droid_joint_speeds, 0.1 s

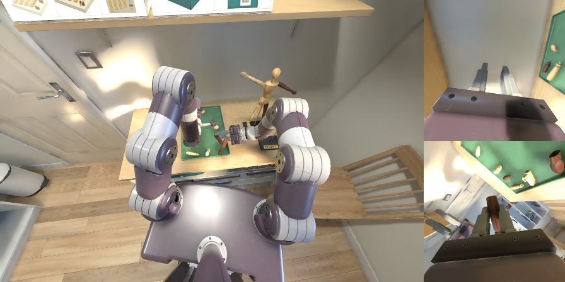R joints -3 44 33 87 -95 -71 -36, 434 46 146, -4 94 -34, -60 -30 -75, 24. L joints -10 32 20 130 16 -91 79, 533 170 281, 99 10 -4, -6 19 -98, 31. Torso joints 757. Base. Camera 11 18 797, 51 7 -86, 15 -99 0

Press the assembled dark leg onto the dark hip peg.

[0.00, 0.01, 0.00, 0.00, 0.00, 0.00, -0.01, 1.00, -0.02, 0.00, 0.00, 0.00, 0.02, 0.00, 0.00, 0.67, 0.000, -0.016, -0.180, -0.22]
